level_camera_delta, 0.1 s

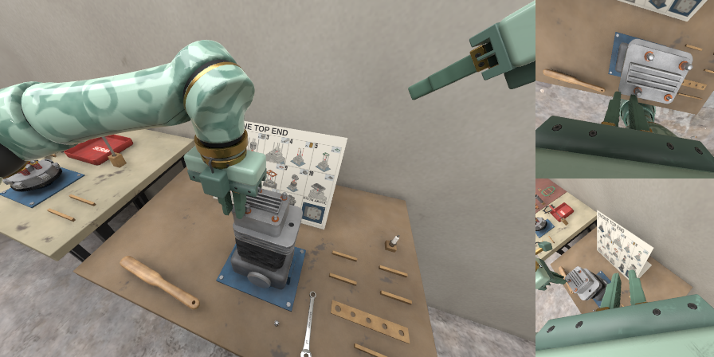R 232 95 312, -40 70 59, 82 -1 57, 15. L -62 282 236, 0 100 1, 94 0 -34, 15. Base. Head 0 41. Camera 567, 0 66 75, 100 0 0

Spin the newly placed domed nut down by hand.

R500500500 L500500500500500500500 B500500500
